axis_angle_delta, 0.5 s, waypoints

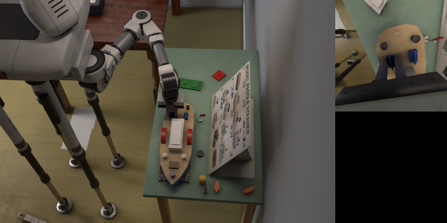R 549 -2 81, 0 0 -100, 100 0 0, 19. Base. Camera 736 -1012 1528, -12 57 -81, 99 10 -7

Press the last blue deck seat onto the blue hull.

position: -0.1 0.0 -0.6; gripper: 3.3
base: 0.0 0.0 0.0
